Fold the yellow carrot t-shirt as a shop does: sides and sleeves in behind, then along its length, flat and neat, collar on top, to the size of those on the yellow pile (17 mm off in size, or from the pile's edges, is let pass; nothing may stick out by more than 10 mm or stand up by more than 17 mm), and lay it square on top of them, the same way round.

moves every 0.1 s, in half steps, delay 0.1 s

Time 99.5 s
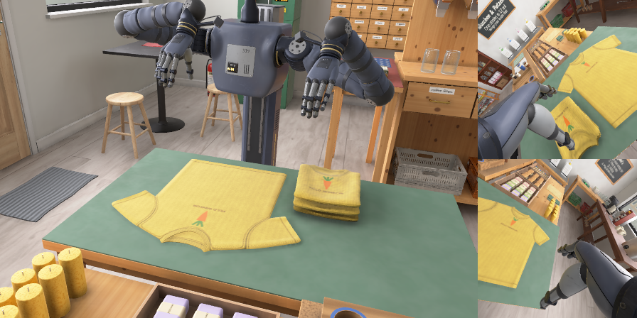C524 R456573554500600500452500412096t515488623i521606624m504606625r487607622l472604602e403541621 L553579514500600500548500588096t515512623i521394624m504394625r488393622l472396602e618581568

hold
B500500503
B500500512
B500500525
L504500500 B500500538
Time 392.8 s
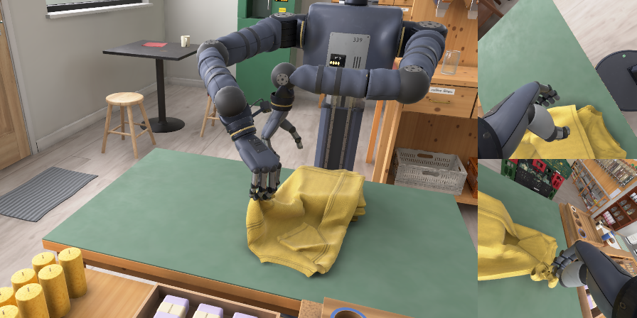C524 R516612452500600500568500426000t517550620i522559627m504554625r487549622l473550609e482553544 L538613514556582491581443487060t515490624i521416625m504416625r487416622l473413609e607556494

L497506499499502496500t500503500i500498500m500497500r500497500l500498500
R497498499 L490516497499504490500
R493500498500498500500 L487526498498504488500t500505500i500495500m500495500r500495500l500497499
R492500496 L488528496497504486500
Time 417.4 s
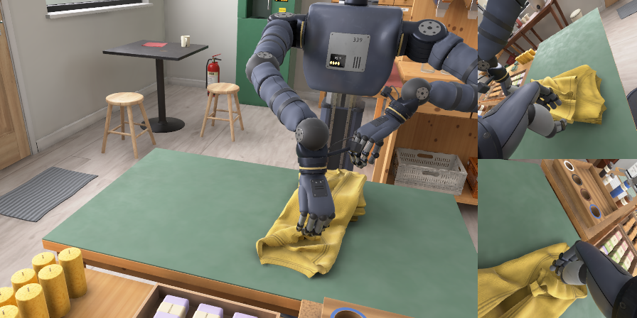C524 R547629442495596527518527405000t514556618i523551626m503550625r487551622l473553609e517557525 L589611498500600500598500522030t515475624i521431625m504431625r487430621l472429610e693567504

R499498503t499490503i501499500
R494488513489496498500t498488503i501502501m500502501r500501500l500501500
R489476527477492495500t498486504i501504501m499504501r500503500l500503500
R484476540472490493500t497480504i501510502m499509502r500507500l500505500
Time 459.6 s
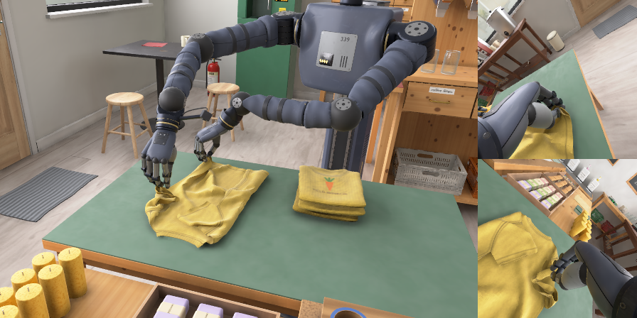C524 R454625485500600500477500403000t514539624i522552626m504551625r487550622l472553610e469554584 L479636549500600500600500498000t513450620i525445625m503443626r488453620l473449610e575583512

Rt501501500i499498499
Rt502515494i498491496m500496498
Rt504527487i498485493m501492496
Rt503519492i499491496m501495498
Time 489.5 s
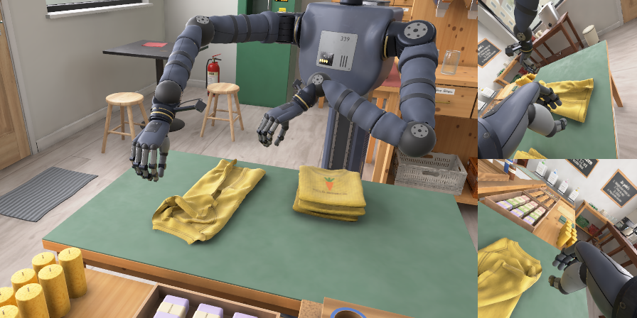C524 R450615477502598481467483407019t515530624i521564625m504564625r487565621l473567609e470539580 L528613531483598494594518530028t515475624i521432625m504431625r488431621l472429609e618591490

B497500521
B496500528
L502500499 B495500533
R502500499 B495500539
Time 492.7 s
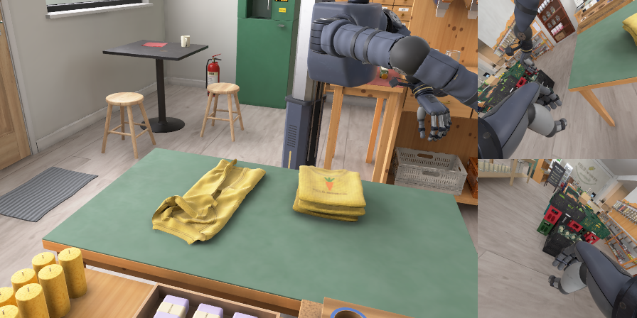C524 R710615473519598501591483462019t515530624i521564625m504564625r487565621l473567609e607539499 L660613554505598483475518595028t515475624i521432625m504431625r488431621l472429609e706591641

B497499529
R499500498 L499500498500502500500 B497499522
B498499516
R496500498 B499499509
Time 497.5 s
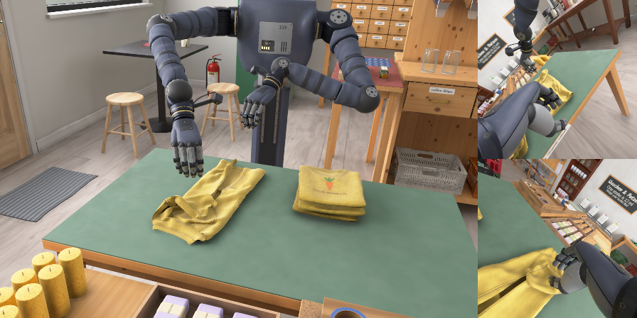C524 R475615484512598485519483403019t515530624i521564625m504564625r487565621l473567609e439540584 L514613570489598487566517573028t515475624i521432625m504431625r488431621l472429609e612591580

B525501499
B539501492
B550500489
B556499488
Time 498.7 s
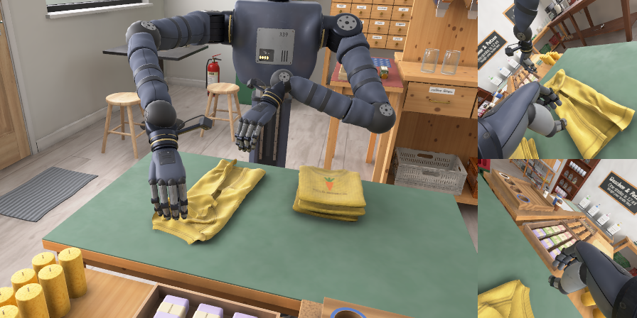C524 R470616437512598485519483403019t515530624i521564625m504564625r487565621l473567609e434540537 L509613523488599487566517573028t515475624i521432625m504431625r488431621l472429609e608591533

hold
hold
hold
hold
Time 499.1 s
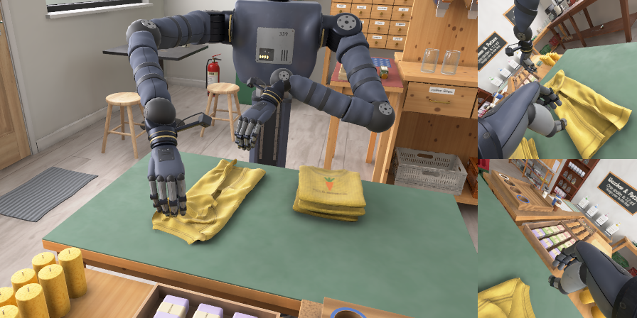C524 R469615438512598485518483403019t515530624i521564625m504564625r487565621l473567609e434540538 L509613524488598487566518573028t515475624i521432625m504431625r488431621l472429609e608591533

hold
hold
hold
R503504506500496502500t500499500m500501500r500501500l500501500 L496504502502506500500i500499500 B500500500
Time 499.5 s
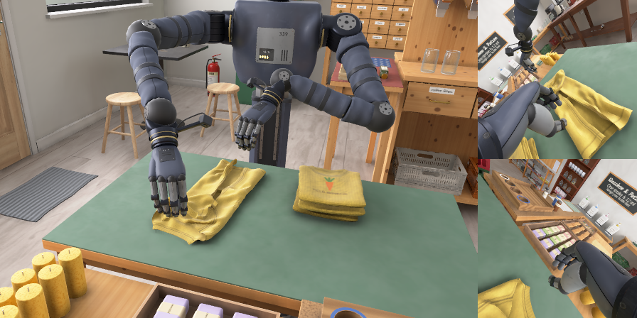C524 R470615438512598485519483403019t515530624i521564625m504564625r487565621l473567609e434540537 L509612524488598487566518573028t515475624i521432625m504431625r488431621l472429609e608591534

R504506514500492502500t500498500i500502500m500502500r500502500 L495506507502512498500t500501500m500499500r500499500l500499500
R504506520502490504500 L493508511502516498500i500499500
R505506526502488504500t500498500i500502500m500503500r500502500l500502500 L491510513504518498500t500502500i500498500r500498500l500498500
R508510529503484506500m500502500 L490512513504520498500i500499500
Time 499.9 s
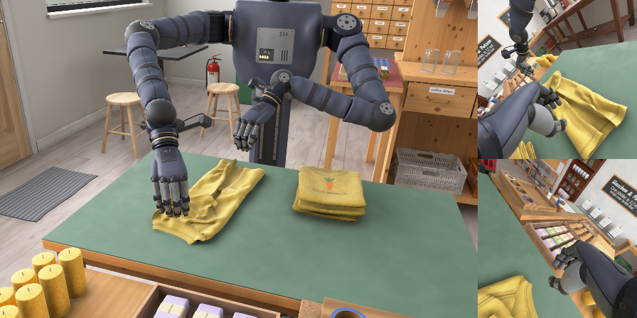C524 R470616441511598486524484404023t515528624i521566625m504565625r487566621l472568609e433540538 L508614525489599489571516568030t515475624i521431625m504431625r488431622l472429609e608591533

R508512531503482506500t500497500i500503500m500503500r500503500l500503500 L488514516505524495500t500502500i500498500m500498500r500498500l500498500
R510514537503480508500i500502500r500502500 L484516520505530495500
R511514541505478507500t500496500i500503500m500503500r500503500l500504500 L483518522505532495500t500502500i500498500m500498500r500498500l500498500
R511516545505476507500 L483520522507534495500
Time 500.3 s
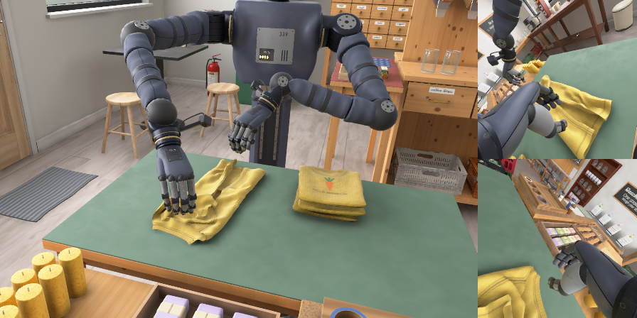C524 R472619448507599489537487408028t515525624i521568625m504569625r487569621l472571609e429541541 L505617529490599495583511554033t515477624i521429625m504429625r488428622l472427609e608589532

R514516547505474507500t500497500i500503500m500503500r500503500l500503500 L481520524507536495500t500502500i500498500m500498500r500498500l501498500
R511518545505476509500l500502500e486498514 L483520524507536495500
R511516543503476508500t500497500i500503500m500503500r500503500l500503500e489500507 L483518522507534495500t500502500i500498500m500498500r500498500l500498500
R511514539503478508500l500502500 L484516520506530497500e484484484
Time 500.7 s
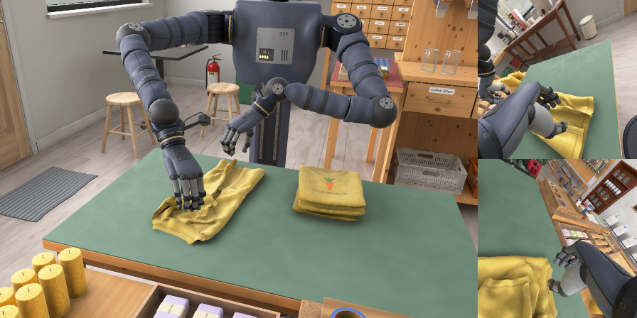C524 R474622457503600493554493416035t515522624i521572625m504572625r487572621l472574609e425542544 L501621534494600502595505531037t515479624i521427625m504427625r488426622l473425609e606585529

R510514535505482507500t500498500i500502500m500502500r500502500l500502500 L486514518506526497500t500502500m500499500l500498500
R510508529503484506500 L488510516504522498500i500499500
R507510527502486504500t500498500i500502500m500501500r500502500l500502500 L490514515504520498500m500499500r500499500
R505506522502488504500r500501500l500501500 L491510511504516498500
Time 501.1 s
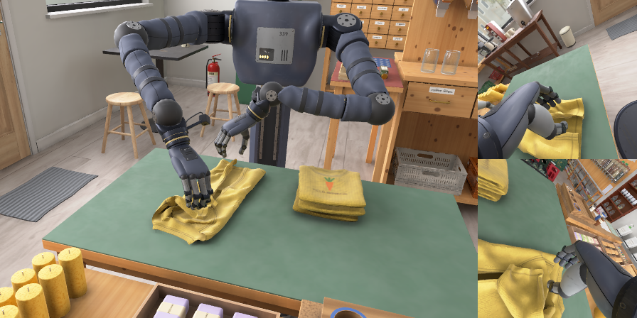C524 R476625465498600495566498425039t515520624i521574625m504574625r487575622l472577609e423542545 L498625539498600506599502511041t514481624i521426625m504425625r488425622l473423609e603583526

R504506516502492504500 L493506509504512498500
R503504510
R502500504500498500500 L500500500500502500500
hold
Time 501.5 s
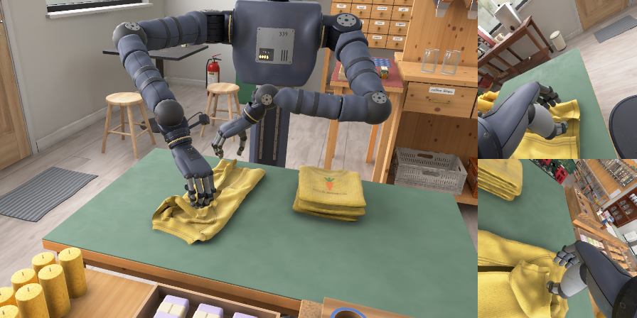C524 R477627469496600496570500429042t514518624i521575625m504575625r487576622l472578609e422542546 L497626541500600509600500502041t514481624i521425625m504425625r488424622l473422609e600582525

R500500500
R500502498500498500500i500499500 L500502500500502500500t501499500r500501500l500501500
R500510498500488500500 L502510504500508500500t501500500i500501500m500501500
R500516498500478500500t501501500 L505516505500514500500i499500500m500499500r500502500l500502500
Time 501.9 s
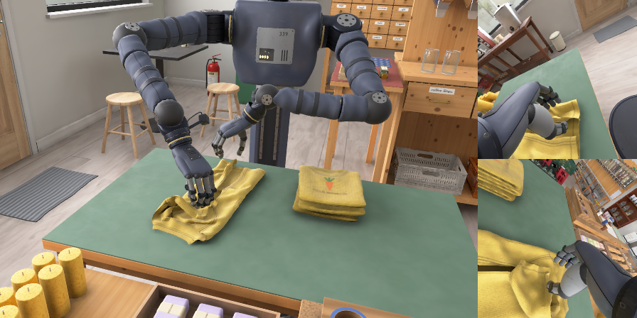C524 R477627469496600496571500430042t514518624i521575625m504575625r487576622l472578609e422543546 L497626541500600509600500501041t515481624i521425625m504425625r488424622l473422609e600582525

R500520496500474500500 L505518505500518500500t500495500i500502500m500501500
R502520496500472500500r500499500l500499500 L505518505500518500500t500498500i500502500m500503500r500502500l500502500
R502518498500472500500 L505518505500518500500t500493499i500504500m500502500
R500516498500474500500 L502516504500518500500t500501500i500501500m500502500
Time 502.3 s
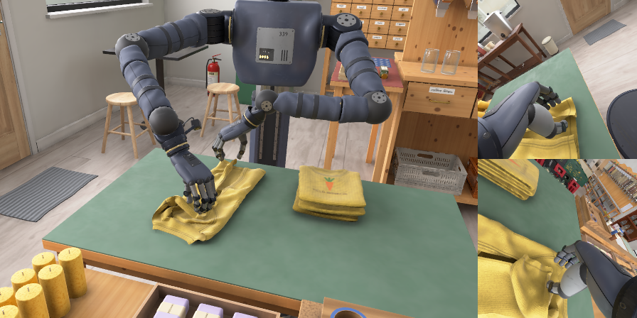C524 R477631468497600496583500444041t515519624i521575625m504575625r487576622l472578609e424551546 L498630542501600509599500489037t515478624i521427625m504426625r488426622l473425609e600582525

R500516500500484500500 L500516502
R500516500 L500516502500504500500
R500514500 L500514502
R500512500 L500514500
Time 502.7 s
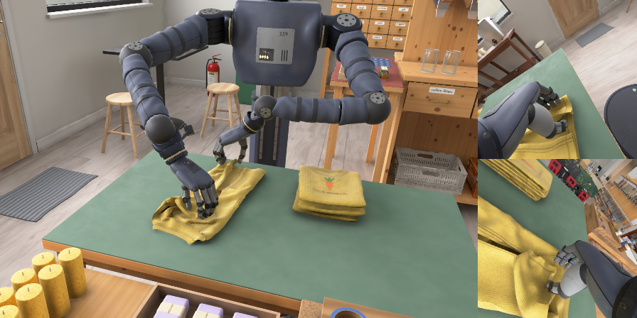C524 R477634468498600496589500455041t515519624i521575625m504575625r487575622l472577609e426557545 L498633542502600509598500481036t515478624i521428625m504428625r488427622l473425609e600582525

R500514500 L500514500
R500512500 L500510500
R500506500 L500506500
hold
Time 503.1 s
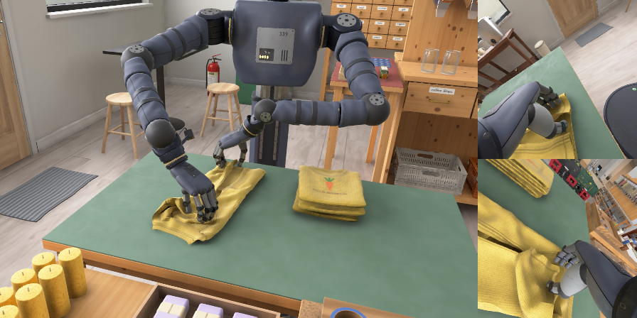C524 R477637468497600496589500454041t515519624i521575625m504575625r487575622l472577609e427558545 L498637542502600509598500480036t515479624i521428625m504428625r488427622l473425609e599583526

hold
hold
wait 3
R504500500t500503500i500497500m500497500r500498500l500497500 Lt500498500i500502500m500502500r500502500l500502500
R506500497t500511498i500494499m500497499r500494500l500494500 Lt500494499i500503500m500501500r500506500l500506500
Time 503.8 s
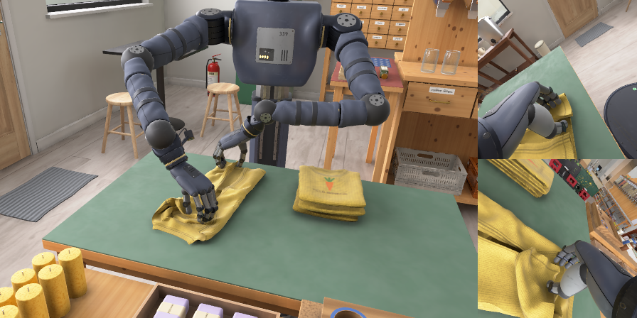C524 R477637468497600495589500454040t515519624i521574625m504575625r487575622l472577609e427559545 L498637542502600508598500480036t515479624i521428625m504428625r488427622l473425609e600583526

R506500497t502525494i500488497m500493498 Lt500497500m500503500r500503500l500502500
R506500497t503535487i499482495m501490497r500495500l500496500 Lt500494499i500503499r500505500l500504500
R506500497i499484496m501490498r500496500l500496500 Lt501484496i500509498m500505499l500504500
R506500497t502515493i500489497m500492498r500495500l500495500 Lt503471490i499515496m500508498r500504500
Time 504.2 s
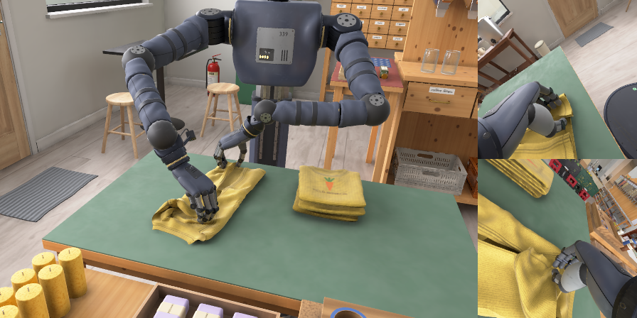C524 R479637467497600495589500454000t517548616i520559622m504565623r487568622l472570609e428559545 L498637542502600508598500480026t515473623i521432625m504431625r488433622l472430610e600583526

R504500498t501508497i500490497m500494499r500494500l500494500 Lt503470488i499516495m500509497r500503500l500503500
R504500498t501509497i500489497m500495500r500494500l500494500 Li500513496m500509497r500504500l500504500
R504500498t501510496i499488497m500495500r500495500l501495500 Li500513496r500504500l500505500
R504500498t502510496i499489497m500496500r500496500l501496500 L502500500t502485492i499515495m501506499r500504500l500505500
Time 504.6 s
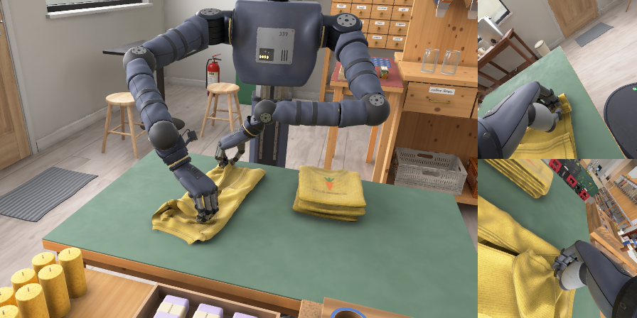C524 R479637467497600495589500454000t517552616i521557623m504558622r487561622l472563609e429559544 L498637542502600508598500480000t516453618i521440623m504440622r488438622l472436610e600583526

R504500500t502510496i500488496m500496500r500496500l500496500 Lt502484492i499515495m501506499r500504500
R504500500t502508497i500488496r500496500l500496500 Lt503483492i499516495m500506499r500504500l500503500
Rt501504499i500489497r500496500l500496500 Li500517494m500507498l500503500
Rt501499502i499492498m500499501 Lt502483492i499516494r500503500
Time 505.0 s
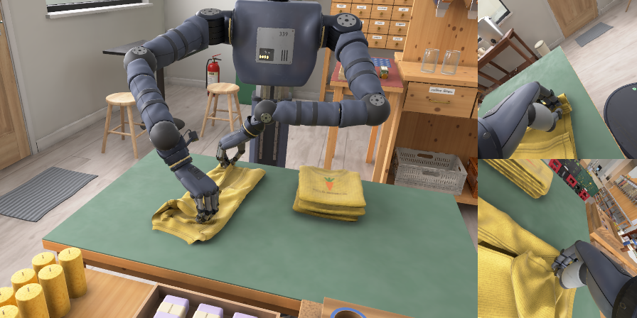C524 R480637466497600495589500454000t516553617i521557624m504555623r487557622l472559610e429559544 L498637542502600508598500480000t516453619i521440624m504442623r488442622l472440610e600583526

Rt501500501m500499500r500498500l500498500 Lt502482491i499517493m501507497r500503500l500503500
Ri499492497r500498500l500498500 Lt502482491m501507498
R502500500t501505498i499490496m500498499r500498500 Lt503481490i499519493
Rt503515493i499484494m500495498 Lt503480489m500508497
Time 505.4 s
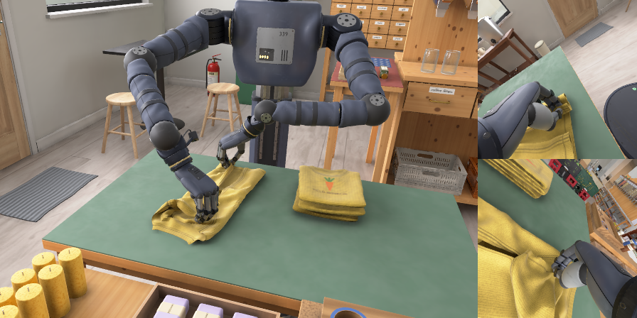C524 R480637466497600495589500454000t516551619i521557625m504554623r487553622l472555610e429559544 L498637542502600508598500480000t516453620i521440625m505443624r488446622l472444610e600583526

Rt503518490i499482492m500494497 Lt503479489i499520492r500501500l501501500
Ri499481492l500499500 Li500521492r500502500l501502500
Rt504517490m501494498r500499500 Lt504478488m501508496
Rm501494498 Lm501509496
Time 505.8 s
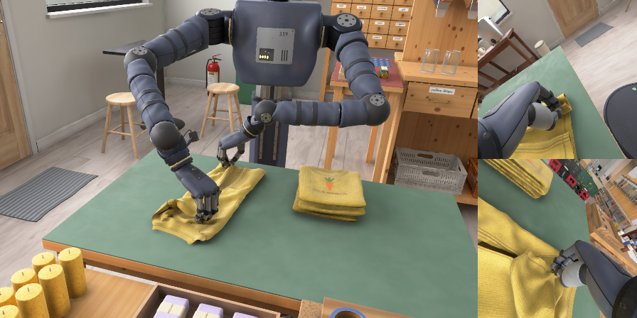C524 R480637466497600495589500454000t516553618i523555625m504553623r487552622l472554610e429559543 L498637542502600508598500480000t516453620i519441626m504444624r488447622l473445610e600583526

Rt504517490r500499500l500499500 Lt503477487i500522491r500501500l500501500
Rt499490506i497497501m500499502r500495500l500495500
hold
Rt499492505i497494499m500497501r500497500
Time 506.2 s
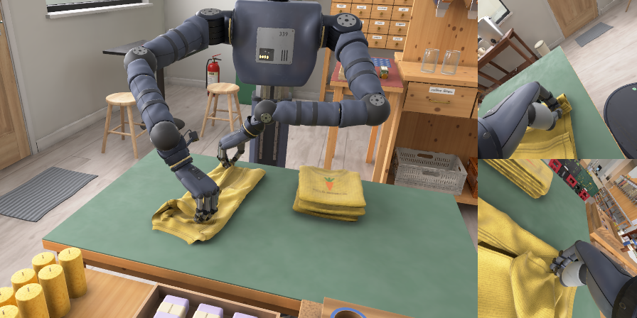C524 R480637466497600495589500454000t515550621i523556626m504552625r487549622l472551610e429559543 L498637542502600508598500480000t516453620i516441626m504445624r488448622l473446610e600583526

Rt500497503i498491498m500496501
R500498500m500496500
R498492500t501501500i499493498m500498499 L498498502
R496486500t502514493i498485494m500494496 L496494502
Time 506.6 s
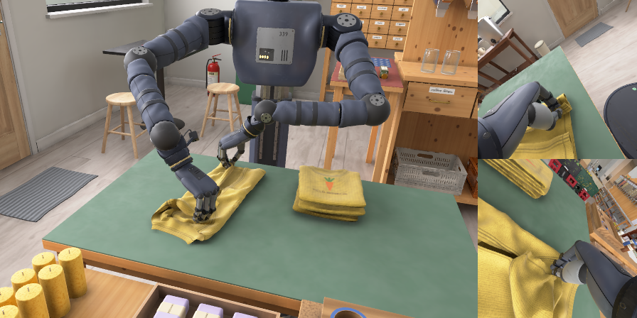C524 R480637466497600495589500454000t515548624i522555627m504549626r487547622l472549610e429559543 L498637542502600508598500480000t516453620i516441626m504445624r488448622l473446610e600583526

R496482502t504529486i497476490m501489494e492484501 L494490501
R496482502t505533482i496474488m502488494e492482501 L496490500
R496482500 L496492502
R496482500t506531482 L496492502
